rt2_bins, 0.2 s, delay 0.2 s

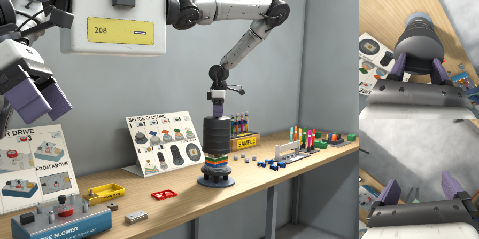R 546 -285 438, 34 46 -82, 88 -46 10, 94. L -108 503 312, 0 0 -100, 78 -63 0, 56. Base. Camera 1092 -363 502, -86 48 -15, 49 87 1

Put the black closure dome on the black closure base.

0 128 128 128 128 128 128 0 127 128 111 128 128 206 131 128 128 128
